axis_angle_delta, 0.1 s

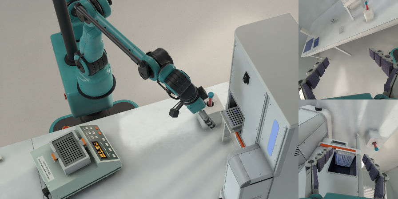R 352 -658 339, 43 0 -90, 0 100 0, 91. L 550 85 375, 33 -72 -62, -92 -11 -37, 116. Camera -77 -1576 1778, 14 58 -80, 95 -31 -5

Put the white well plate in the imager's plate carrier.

right position: -1.2 0.0 0.1; rotation: 0.17 0.97 -0.15 0.1
left position: 0.0 0.0 0.0; rotation: -0.66 -0.75 -0.02 0.1
